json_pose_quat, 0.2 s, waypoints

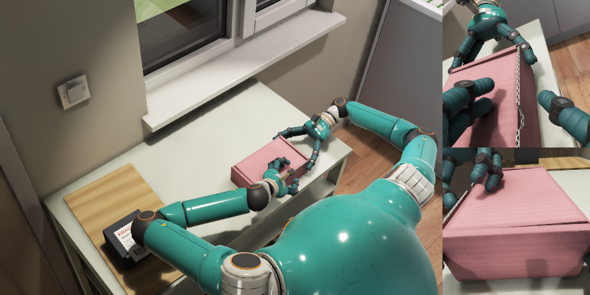R 463 -249 46, -11 95 -31, 99 11 0, 126, tips 0 -78 144, 12 73 145, -12 72 146. L 385 -169 72, 32 -83 -44, -88 -9 -47, 45, tips 0 31 145, 12 -30 147, -12 -32 147. Base. Camera -262 546 1242, 54 -38 -75, -55 -83 2
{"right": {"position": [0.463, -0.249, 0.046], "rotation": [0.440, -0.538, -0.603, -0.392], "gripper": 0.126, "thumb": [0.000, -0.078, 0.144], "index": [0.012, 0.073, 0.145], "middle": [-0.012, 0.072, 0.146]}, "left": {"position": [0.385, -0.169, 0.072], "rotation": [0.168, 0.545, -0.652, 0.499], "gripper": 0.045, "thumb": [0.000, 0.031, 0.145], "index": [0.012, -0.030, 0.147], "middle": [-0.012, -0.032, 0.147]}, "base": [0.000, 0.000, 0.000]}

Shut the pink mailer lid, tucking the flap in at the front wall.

{"right": {"position": [0.463, -0.249, 0.045], "rotation": [0.439, -0.539, -0.602, -0.393], "thumb": [0.000, -0.079, 0.144], "index": [0.012, 0.074, 0.145], "middle": [-0.012, 0.073, 0.146]}, "left": {"position": [0.380, -0.160, 0.090], "rotation": [0.169, 0.550, -0.649, 0.498], "gripper": 0.030, "thumb": [0.000, 0.026, 0.145], "index": [0.012, -0.025, 0.147], "middle": [-0.012, -0.020, 0.147]}}
